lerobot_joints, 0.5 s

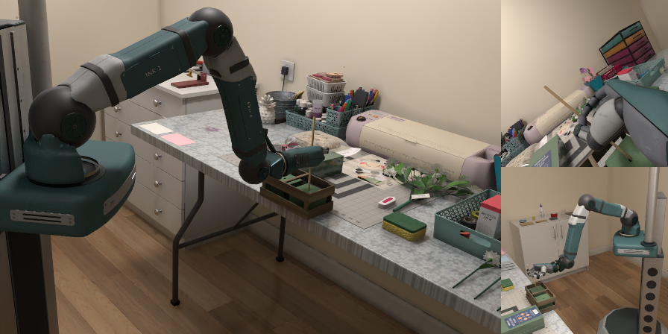R joints -43 60 103 -69 76, 537 496 159, 18 97 -19, 98 -15 16, 0, tips 19 37 107, 19 52 108, 7 44 64. Torso joints 623. Camera 459 -925 655, -6 93 -37, 100 8 5
{"j1.pos": -43.0, "j2.pos": 59.8, "j3.pos": 102.8, "j4.pos": -69.4, "j5.pos": 76.0, "grip.pos": 0, "thumb_x.pos": 18.8, "thumb_y.pos": 37.5, "thumb_z.pos": 106.6, "index_x.pos": 19.0, "index_y.pos": 52.5, "index_z.pos": 108.1, "middle_x.pos": 6.8, "middle_y.pos": 44.4, "middle_z.pos": 64.3, "t1.pos": 622.6}

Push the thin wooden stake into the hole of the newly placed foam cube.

{"j1.pos": -42.8, "j2.pos": 61.9, "j3.pos": 102.2, "j4.pos": -74.0, "j5.pos": 79.7, "grip.pos": 0, "thumb_x.pos": 18.2, "thumb_y.pos": 40.3, "thumb_z.pos": 105.4, "index_x.pos": 19.5, "index_y.pos": 49.9, "index_z.pos": 106.6, "middle_x.pos": 6.8, "middle_y.pos": 44.5, "middle_z.pos": 64.3, "t1.pos": 622.6}
